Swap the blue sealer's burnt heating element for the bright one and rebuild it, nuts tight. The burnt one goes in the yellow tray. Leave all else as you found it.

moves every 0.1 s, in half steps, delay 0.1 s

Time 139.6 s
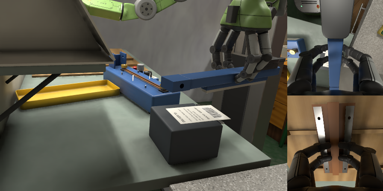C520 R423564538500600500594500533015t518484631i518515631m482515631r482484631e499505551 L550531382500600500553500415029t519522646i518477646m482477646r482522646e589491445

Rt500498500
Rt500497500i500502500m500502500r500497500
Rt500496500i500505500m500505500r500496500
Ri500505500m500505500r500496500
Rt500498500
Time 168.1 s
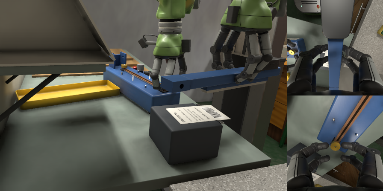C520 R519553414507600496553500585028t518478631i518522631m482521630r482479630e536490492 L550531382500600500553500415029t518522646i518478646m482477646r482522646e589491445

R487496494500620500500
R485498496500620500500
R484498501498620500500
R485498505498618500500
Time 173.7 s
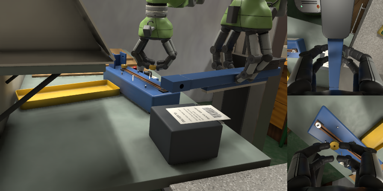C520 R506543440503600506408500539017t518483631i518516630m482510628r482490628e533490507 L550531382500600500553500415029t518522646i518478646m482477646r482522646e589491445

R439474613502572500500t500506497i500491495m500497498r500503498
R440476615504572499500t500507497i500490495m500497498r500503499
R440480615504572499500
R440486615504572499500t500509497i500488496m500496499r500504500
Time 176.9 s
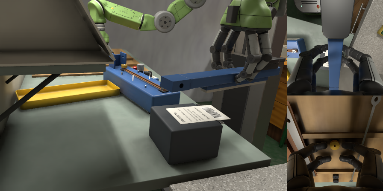C520 R448569547503600492594500533032t518475630i518523630m482519629r482481629e522518558 L550531382500600500553500415029t518522646i518478646m482477646r482522646e589491445

R502498500t500503500m500502501r500498501
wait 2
Rt500501500
R502488500t500499500i500502500m500502500r500498500
R504468497 Lt501467483i499545474m499546472r499454471
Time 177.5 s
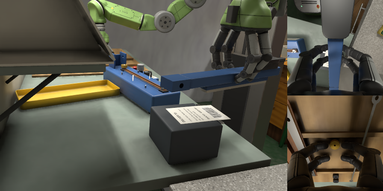C520 R448569547503600492594500533028t518478630i518522630m482522630r482479630e522518558 L550531382500600500553500415029t518522646i518478646m482477646r482522646e589491445

R511452482500504500500
R522444460502506500500
R531442432502510500500
R540442408502512500500
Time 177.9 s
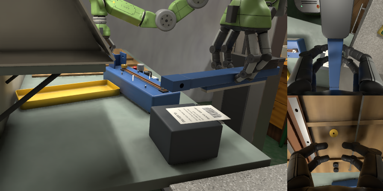C520 R450559541502600493595500530031t518476630i518524631m482523630r482477630e523516557 L550531382500600500553500415029t519522646i518477646m482477646r482522646e589491445

R546442395502514500500
R547444393500514500500
R549444393500516500500
R549444393500516498500
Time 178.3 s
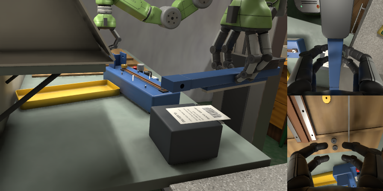C520 R459547520500600494598501521031t518476630i518524631m482524630r482477630e526513550 L550531382500600500553500415029t519522646i518477646m482477646r482522646e589491445

R549450391500516498500
R549460389502514498500
R550474386502514500500
R552486386500516500500
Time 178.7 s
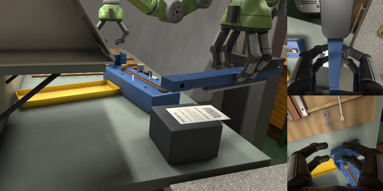C520 R469538496500600496600500510031t518476630i518524631m482524630r482477630e527506542 L550531382500600500553500415029t519522646i518477646m482477646r482522646e589491445

R552496384500518500500
R550498386500516498500
R545502402500514498500
R535510427498510500500
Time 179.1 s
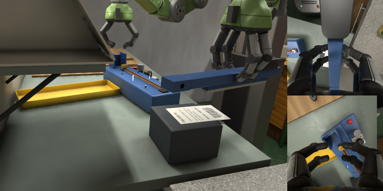C520 R479537472500600497600500498031t518476630i518524631m482524630r482477630e527504529 L550531382500600500553500415029t519522646i518477646m482477646r482522646e589491445

R523522456498508500500
R511532478
R505536493
R502532502
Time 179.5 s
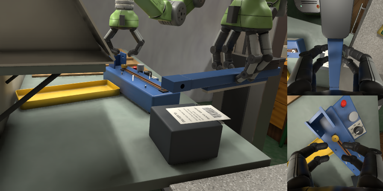C520 R483543463500600498600500493031t518476630i518524631m482524630r482477630e527507522 L550531382500600500553500415029t519522646i518477646m482477646r482522646e589491445

R501522504
R501510504
R501502504
hold
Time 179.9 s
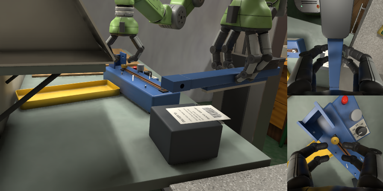C520 R483547463500600497600500493031t518476630i518524631m482524630r482477630e527511523 L550531382500600500553500415029t519522646i518477646m482477646r482522646e589491445

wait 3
Re508462511
R499498506
Re508464511
Re508464511
hold
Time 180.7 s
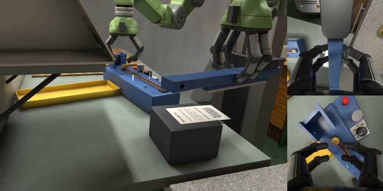C520 R483547463500600497600500493031t518476630i518524631m482524630r482477630e527511523 L550531382500600500553500415029t519522646i518477646m482477646r482522646e589491445

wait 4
R503512504t500502500i500498500m500498500r500501500
R505528503t500505499i500495498m500495498r500505499
R505530503498500500500t500502500i500499500m500499500r500501500
R505522503t500503499i500496498m500496498r500504498
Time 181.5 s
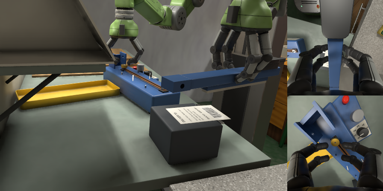C520 R483550463500600497600500493028t518478630i518522630m482522630r482478630e528512523 L550531382500600500553500415029t519522646i518477646m482477646r482522646e589491445

R503514504t500503501i500496501m500497501r500503501
Rm500496501r500504501
R501500504t500498500i500496501m500497501r500503501
Rt500497500i500499500m500496500r500504500
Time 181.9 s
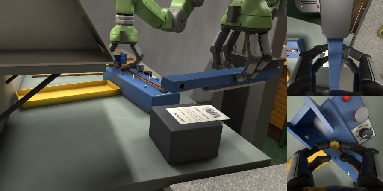C520 R484554463500600496600500493020t518482631i518518630m482518630r482482630e528514524 L550531382500600500553500415029t519522646i518477646m482477646r482522646e589491445

Rt500502499i500497499m500497499r500503499
Rt500505498i500494497m500495497r500505497
R501498504500496500500t500508497i500490495m500492496r500508496
R507498505500462500500
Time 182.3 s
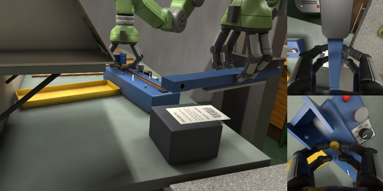C520 R484554463500600496600500493019t518481630i518516630m482514629r482486629e528514524 L550531382500600500553500415029t519522646i518477646m482477646r482522646e589491445

R513498506500418500500t500508497i500489495m500494497r500506497
R518498509500392500500i500489495m500496499r500504499
R516498512500384500500t500508497i500488495
R514498514500384500500
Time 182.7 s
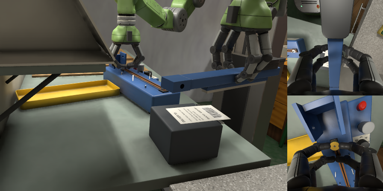C520 R486554464501600497592500540016t518483630i518515630m482507626r482493626e529513525 L550531382500600500553500415029t519522646i518477646m482477646r482522646e589491445

R513498516500386500500t500506497i500491496
R508498513500420500500t500502499i500496499m500499500r500501500
Rt500500499i500499500
R500494498500530500500t500499500i500500499m500501500r500499500
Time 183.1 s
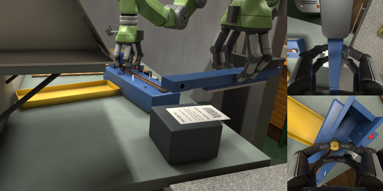C520 R488554466503600499540500592017t518483631i518516630m482507627r482493627e531511527 L550531382500600500553500415029t519522646i518477646m482477646r482522646e589491445

R495492493500580500500t500499499i500501499m500502499r500498499
R490492489500610500500t500498499i500501499m500503499r500497499
R487494492498620500500t500503500m500506504r500494504
R483496497498624500500t500506499i500496499m500500503r500500503
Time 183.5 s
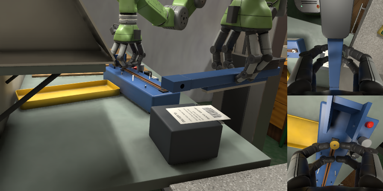C520 R487553464502600498576500565021t518481630i518518630m482509626r482492626e530512525 L550531382500600500553500415029t519522646i518477646m482477646r482522646e589491445

R484498501500618500500t500508498i500492497m500497500r500503500
R494498503500544500500t500509496i500489495m500490496r500510496
R509500505500450500500t500506497i500492496m500494497r500506497
R518500509500392500500t500505498i500494498m500498500r500502500
